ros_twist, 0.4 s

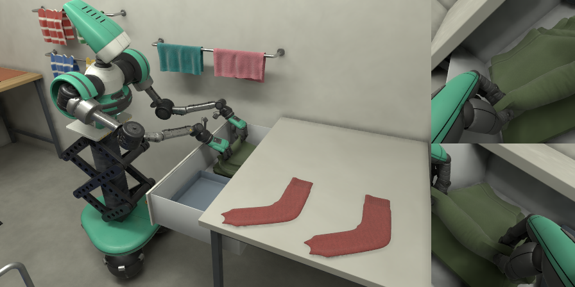R 592 167 90, 6 29 -95, 98 15 11, 4, tips 17 39 124, 21 59 127, 5 57 126, -13 53 121, -27 51 109. L 611 338 92, 7 0 -100, -99 9 -7, 2, tips 19 -40 124, 20 -60 127, 4 -55 125, -13 -50 122, -27 -51 110. Base. Camera 1115 -1149 976, -35 79 -50, 92 38 -4

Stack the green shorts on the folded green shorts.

right_twist: {linear: {x: -0.013, y: 0.001, z: -0.010}, angular: {x: 0.00, y: 0.00, z: 0.00}}
right_gripper: {position: 0.000}
right_thumb: {thumb_x: 0.000, thumb_y: 0.000, thumb_z: 0.000}
right_index: {index_x: 0.000, index_y: 0.000, index_z: 0.000}
right_middle: {middle_x: 0.000, middle_y: 0.000, middle_z: 0.000}
right_ring: {ring_x: 0.000, ring_y: 0.000, ring_z: 0.000}
right_little: {little_x: 0.000, little_y: 0.000, little_z: 0.000}
left_twist: {linear: {x: -0.010, y: 0.001, z: -0.010}, angular: {x: -0.01, y: 0.02, z: 0.00}}
left_gripper: {position: 0.000}
left_thumb: {thumb_x: 0.000, thumb_y: 0.000, thumb_z: 0.000}
left_index: {index_x: 0.000, index_y: 0.000, index_z: 0.000}
left_middle: {middle_x: 0.000, middle_y: 0.000, middle_z: 0.000}
left_ring: {ring_x: 0.000, ring_y: 0.000, ring_z: 0.000}
left_little: {little_x: 0.000, little_y: 0.000, little_z: 0.000}
cmd_vel: {linear: {x: 0.000, y: 0.000}, angular: {z: 0.000}}
